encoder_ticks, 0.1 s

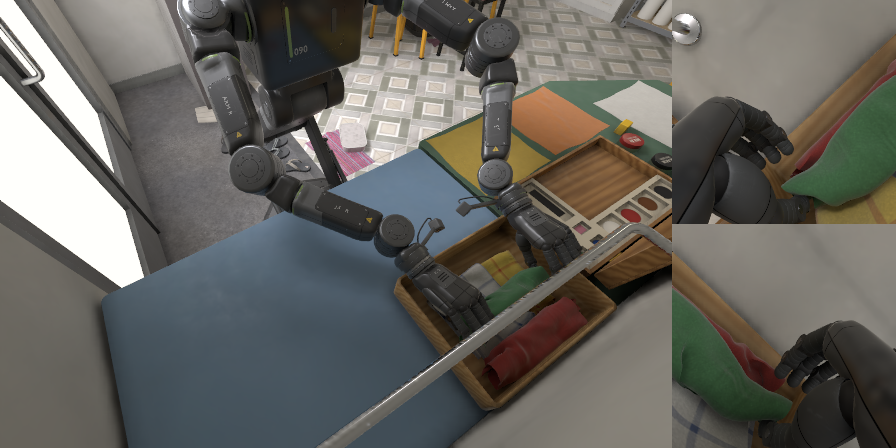R joints 60 11 -66 52 -27 -30 79, 760 -70 52, 67 0 -75, 73 19 65, 39, tips 15 20 124, 21 74 125, 4 73 125, -12 74 122, -27 76 109. L joints 80 21 -111 57 -20 -34 117, 761 139 58, 67 0 -74, -73 19 -66, 38, tips 15 -20 124, 21 -73 125, 4 -73 125, -13 -74 121, -28 -76 109. Torso joints 262. Base. Camera 793 -368 663, -50 29 -82, 52 85 -2
2735,2175,1295,2640,1745,1712,2947,39,15,20,124,21,74,125,4,73,125,-12,74,122,-27,76,109,2963,2284,786,2700,1818,1660,3377,38,15,-20,124,21,-73,125,4,-73,125,-13,-74,121,-28,-76,109,262,0,0,2048

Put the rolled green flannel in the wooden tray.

2746,2200,1286,2668,1805,1706,2910,39,15,20,124,21,73,125,4,73,125,-12,74,121,-28,76,109,2977,2303,784,2715,1843,1677,3362,38,15,-20,124,21,-73,125,4,-73,125,-13,-74,122,-27,-75,109,262,0,0,2048
